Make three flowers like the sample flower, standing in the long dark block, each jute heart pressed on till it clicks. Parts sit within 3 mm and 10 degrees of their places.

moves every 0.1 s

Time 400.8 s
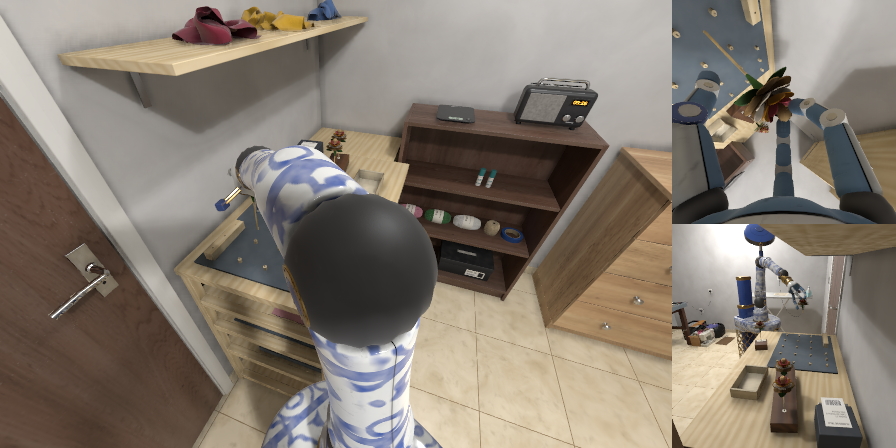C539 R446586404464553577478415548060t500418646i514507649m486507648e503532284

hold
hold
hold
hold
B499495501
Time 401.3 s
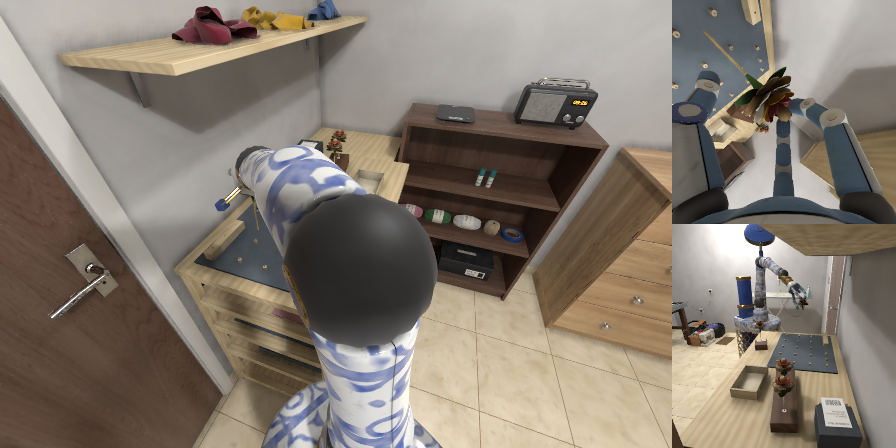C539 R446586404464553577478415548060t500418646i514507649m486507648e503532284

B497487502
B494478504
B492471505
B490464506
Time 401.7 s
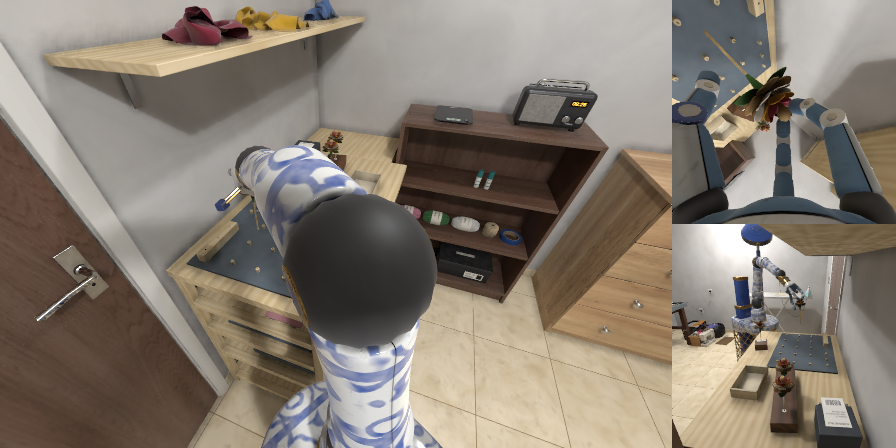C539 R446586404464553577478415548060t500418646i514507649m486507648e503532285

B489458507
B488454508
B488452508
B488452508
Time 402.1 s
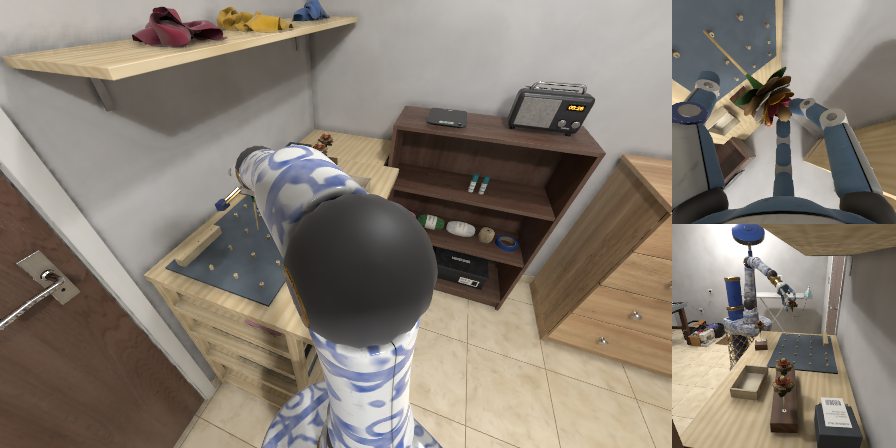C539 R446586404464553577478415548060t500418646i514507649m486507648e503532285

B488454507
B488458507
B490463506
B492469505
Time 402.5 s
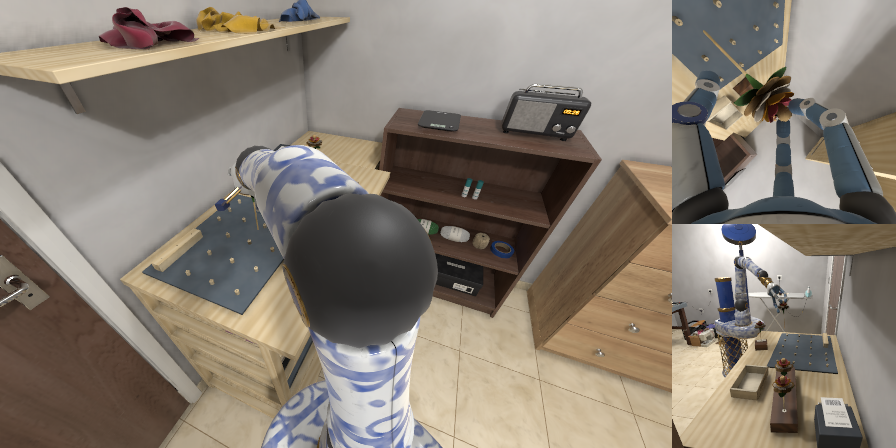C539 R446586404464553577478415548060t500418646i514507649m486507648e503532285

B494477504
B496486503
B499494501
B503494501
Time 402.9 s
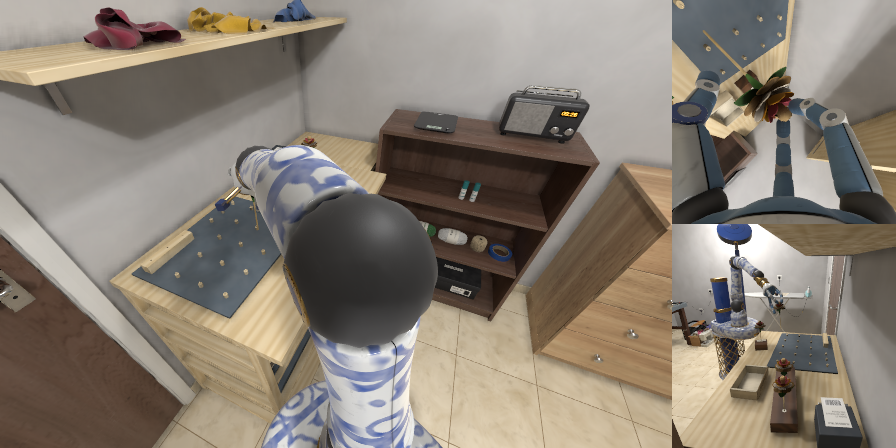C539 R446586404464553577478415548060t500418646i514507649m486507648e503532285

B507486502
B511475504
B514465506
B518457508
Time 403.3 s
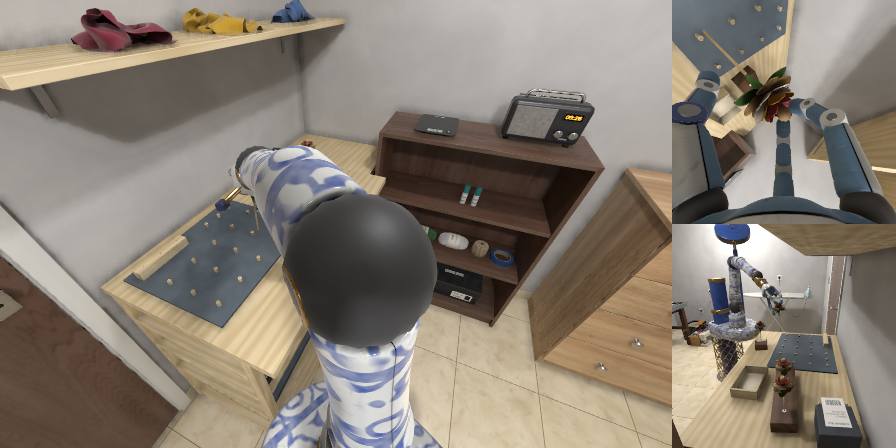C539 R446586404464553577478415548060t500418646i514507649m486507648e503532285

B521451509
B524446509
B526441510
B527438511
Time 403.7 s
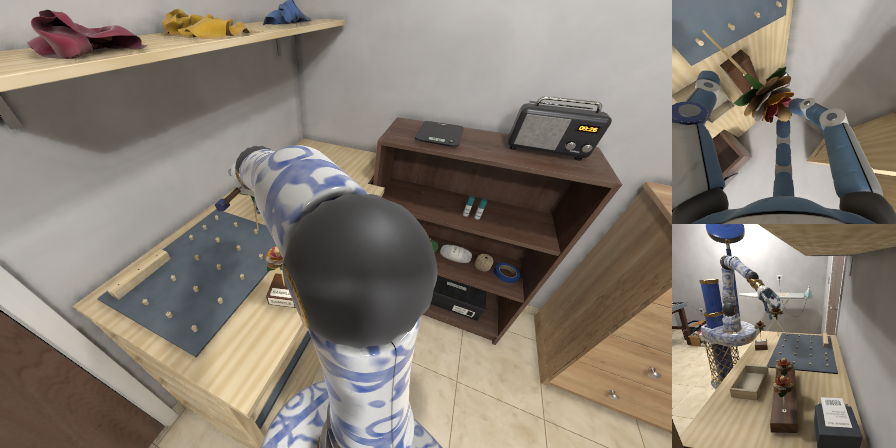C539 R446586404464553577478415548060t500418646i514507649m486507648e503532285

B527438511
B526439510
B525442510
B524446509
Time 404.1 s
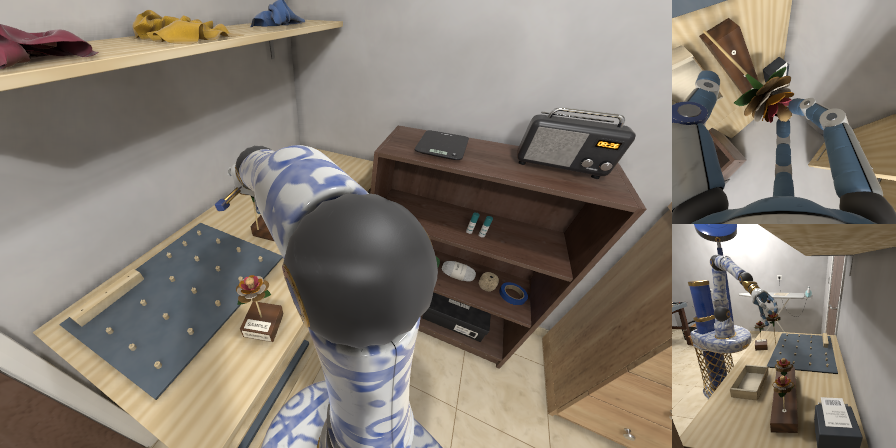C539 R446586404464553577478415548060t500418646i514507649m486507648e505532287

B521451508
B518458507
B514467506
B510476505
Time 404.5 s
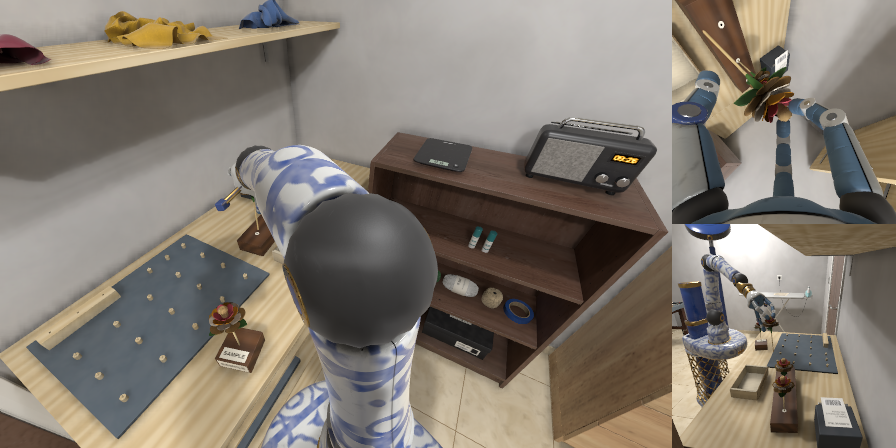C539 R446586404464553577478415548060t500418646i514507649m486507648e503532284

B506485503
hold
hold
hold
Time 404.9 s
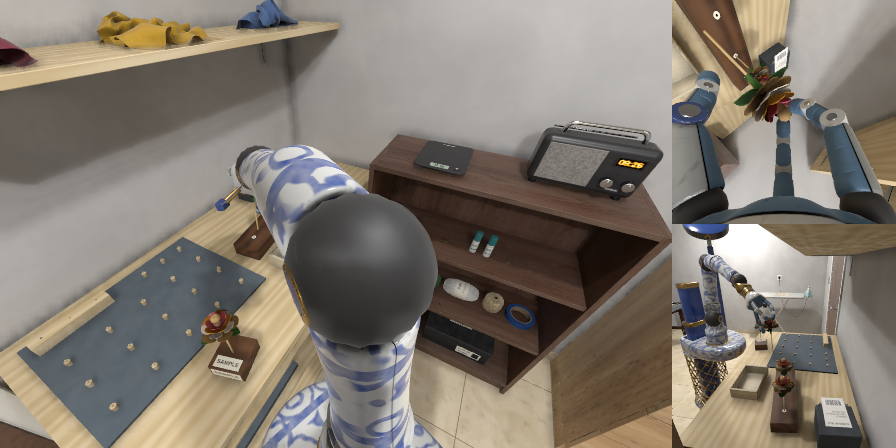C539 R446586404464553577478415548060t500418646i514507649m486507648e503532285

hold
hold
hold
hold
R494506502
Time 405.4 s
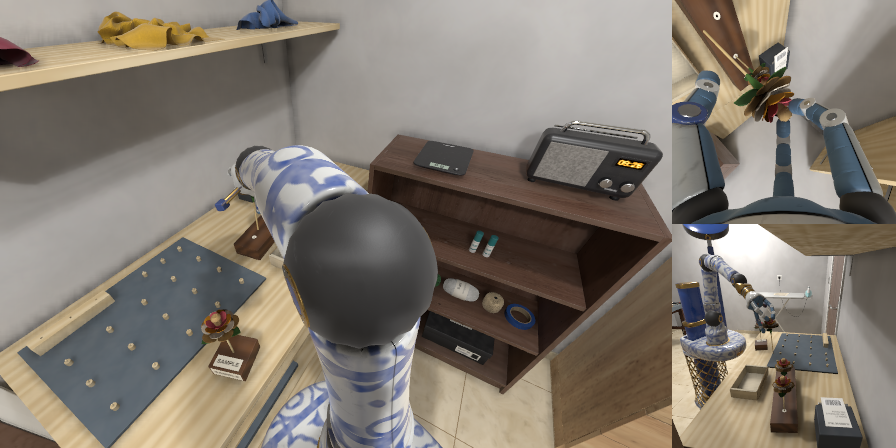C539 R446586404464553577478415548060t500418646i514507649m486507648e503532285

R487509504
R484509506
R481509508
R477514508
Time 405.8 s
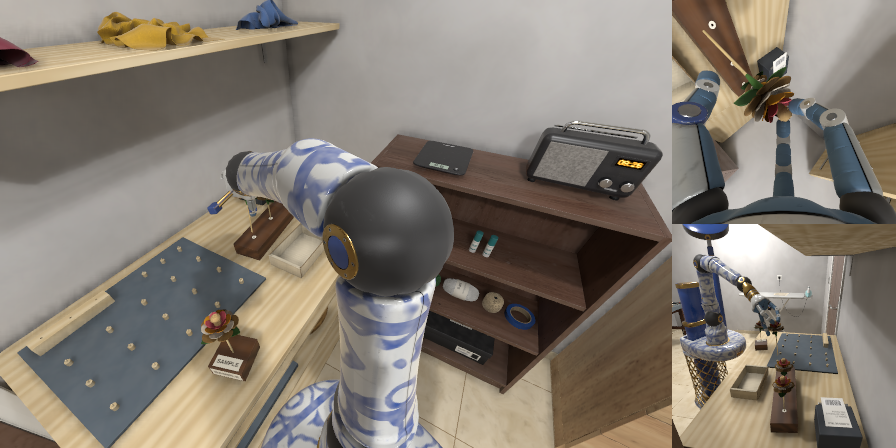C539 R439590406464553577478415548060t500418646i514507649m486507648e509533296

R476520508
R478524507501499500500
R484520505
R492513502
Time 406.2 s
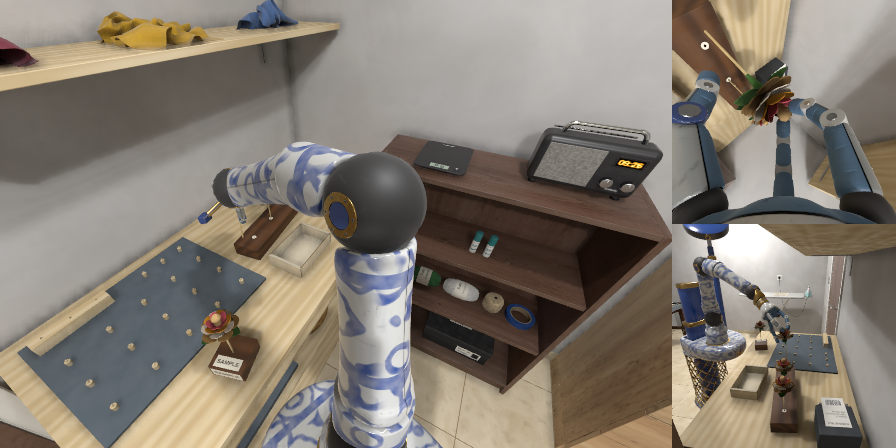C539 R431600409464553577477415548060t500418646i514507649m486507648e508537308

R498507500
R501504500
hold
hold
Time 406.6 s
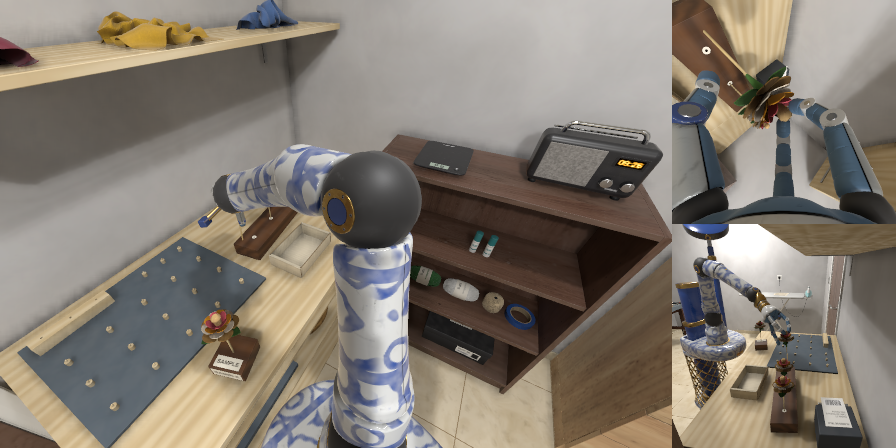C539 R430602409464553577477415548060t500418646i514507649m486507648e508537310

hold
hold
R502501507501500498500
R504503513501500497500
R505504516501500496500
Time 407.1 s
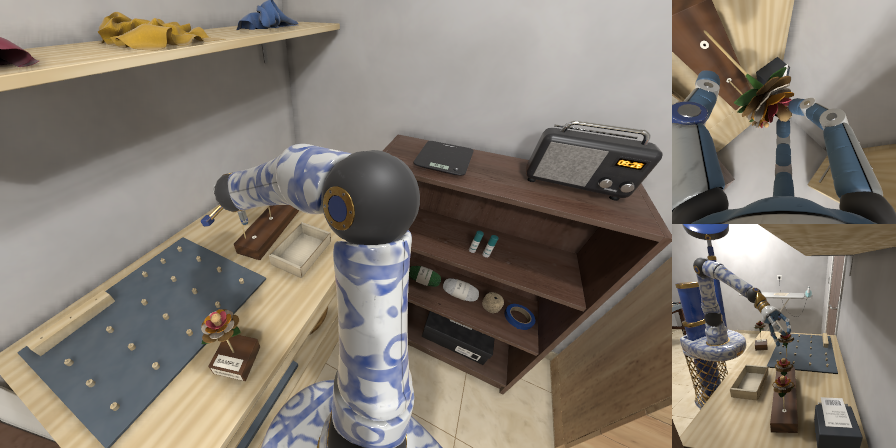C539 R431603411465553577476415547060t500418646i514507649m486507648e508538312

R505504515501500496500
R504504512501500497500
R502504508501500498500
R501503503
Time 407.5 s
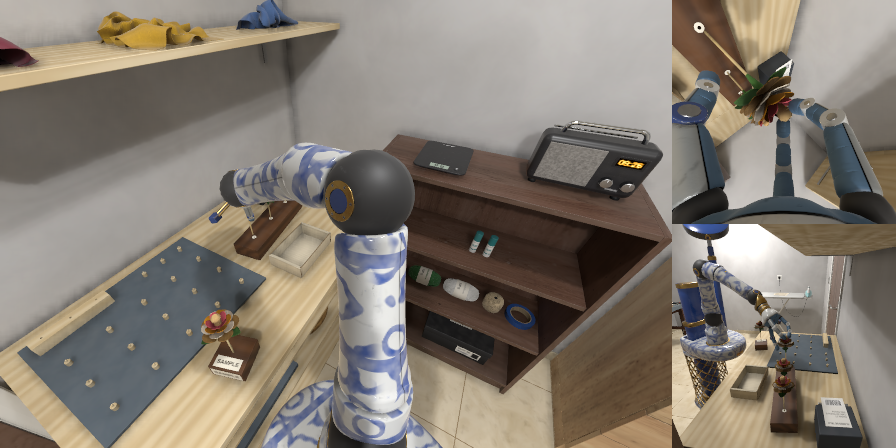C539 R433605417467554578471416546060t500418646i514507649m486507648e508540317

R500502500
R500501500
hold
hold
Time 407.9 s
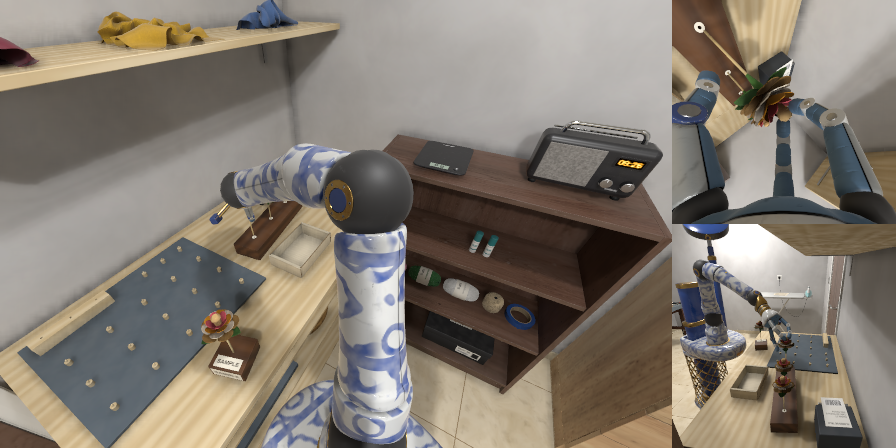C539 R433606418468554578471416546060t500418646i514507649m486507648e508540317

hold
R501500497
R501501496
R501502497
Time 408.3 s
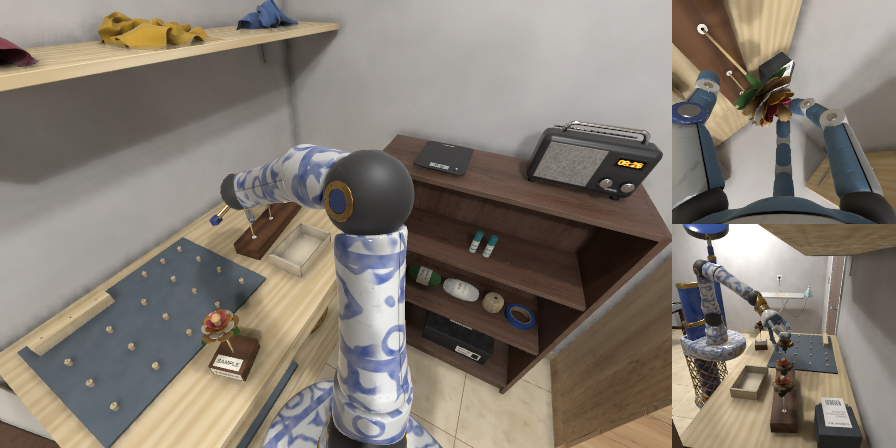C539 R433606416468554578471416546060t500418646i514507649m486507648e508540316

R500502499
R500502501
R500503502
R500503502
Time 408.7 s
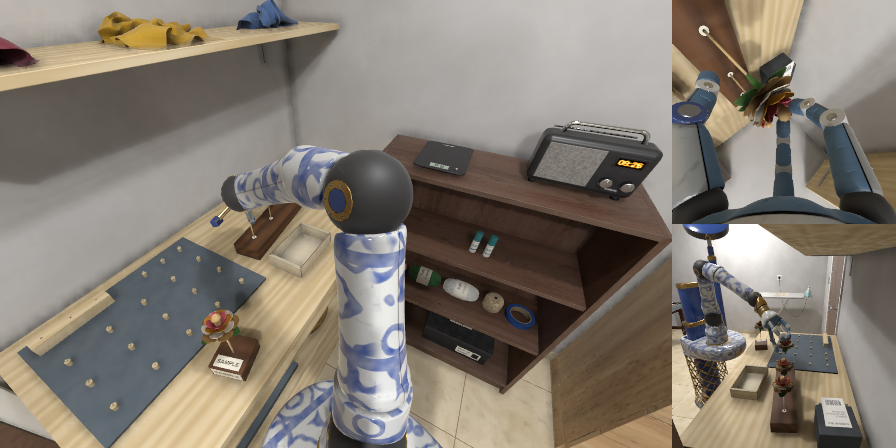C539 R433607417468554578471416546060t500418646i514507649m486507648e508540317

R501502501
R501502500
hold
R500501500
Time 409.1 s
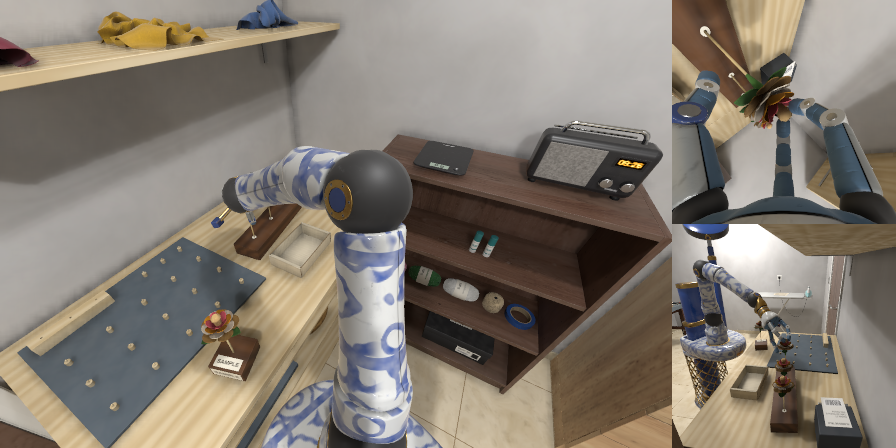C539 R433608417468554578471416546060t500418646i514507649m486507648e508540317

hold
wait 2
R499502500
R499505500
R500509500501500500500
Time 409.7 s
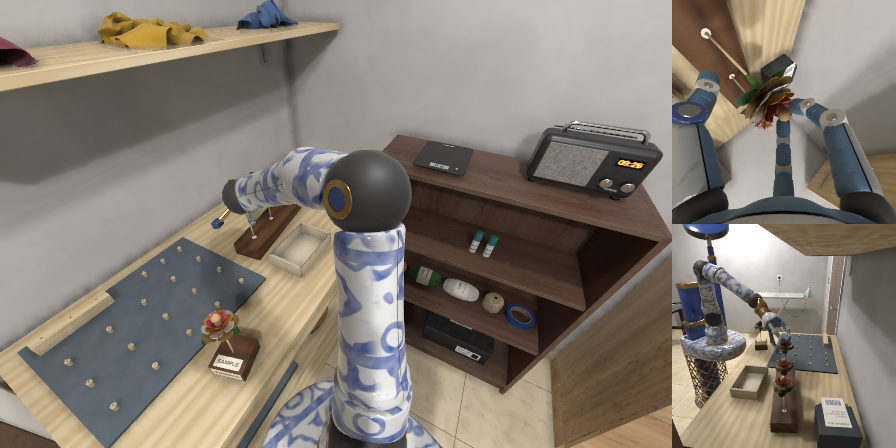C539 R433609417468554578471416546060t500418646i514507649m486507648e508541318

R500512499502500501500
R501514498503500502500
R501512498504500502500e501503506
R500507499503499501500e500502503
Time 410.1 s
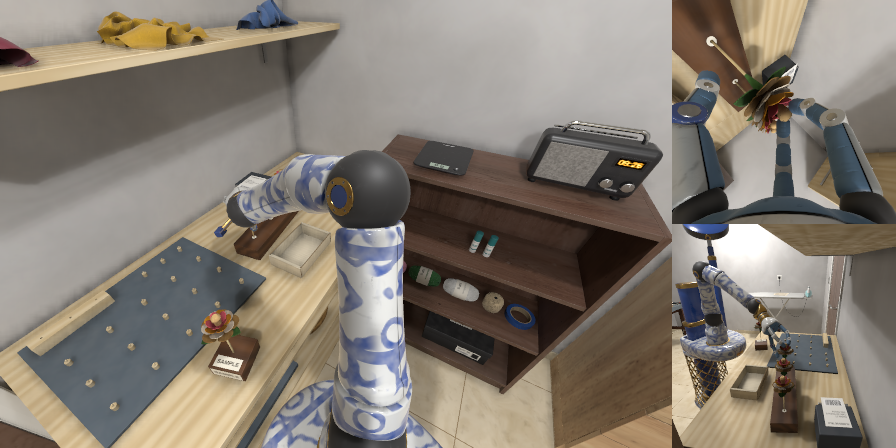C539 R433614416467551580472414543060t500418646i514507649m486507648e508542321

hold
hold
hold
R502503499
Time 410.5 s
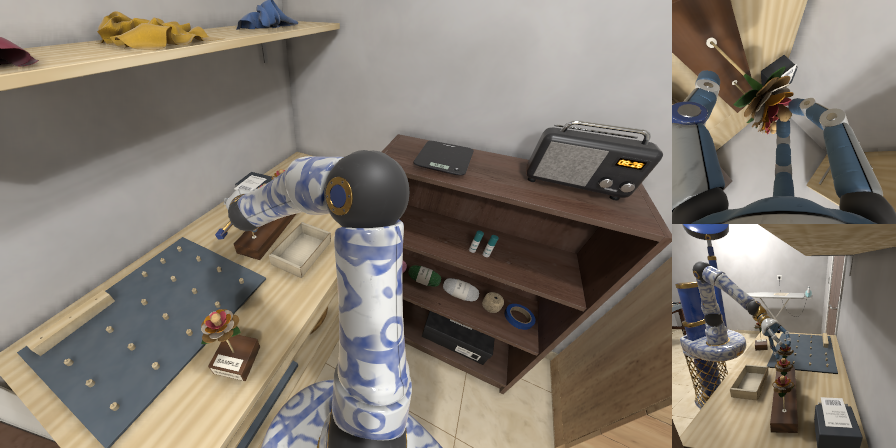C539 R433615416466549580472413541060t500418646i514507649m486507648e508542321

R504505498
R504504497
R503502497
R501500499
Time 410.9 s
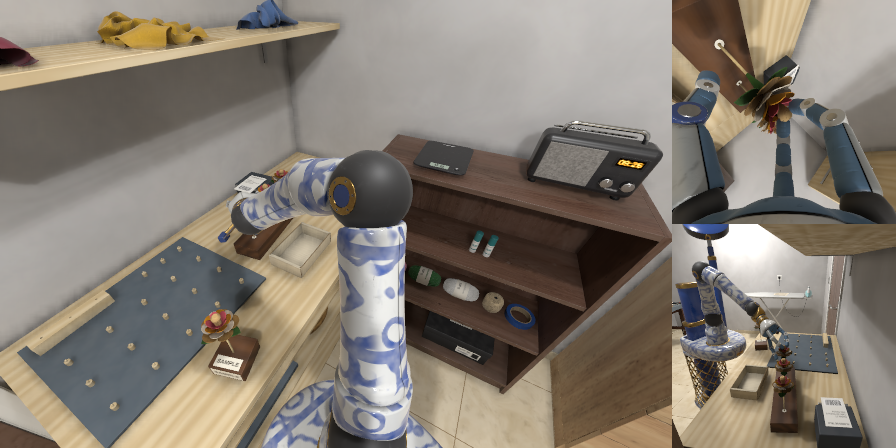C539 R434616415466549580472413541060t500418646i514507649m486507648e509542321

R499500502
hold
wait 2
Ri503502500m497501500
hold
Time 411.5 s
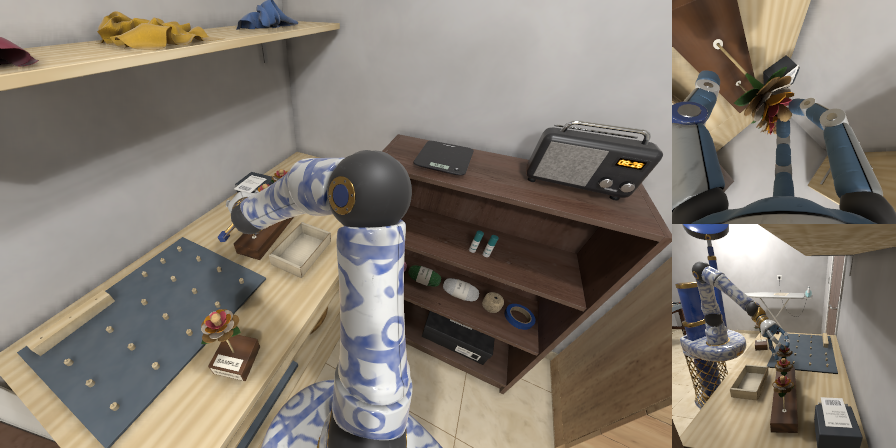C539 R434617416466549580472413541061t500418646i514507649m486507648e509542321

Rm498502500
Ri502502500m498502500
Ri502502500m498502500
Ri502502500m498502500
Ri502502500m498502500
Ri502502500m498502500
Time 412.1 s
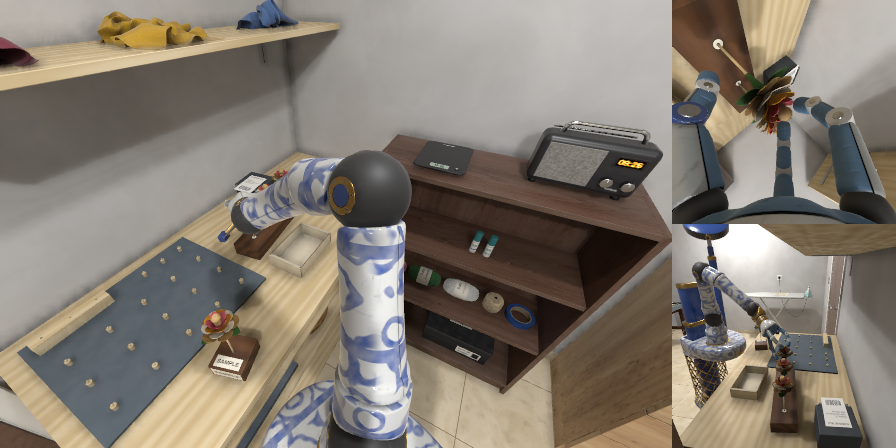C539 R434617416466549580472413541069t500418646i519511649m481511648e509542321

Ri502502500m498502500
Ri502501499m498501499
hold
Rm500500499
Ri499499499
R502499495
R504498491
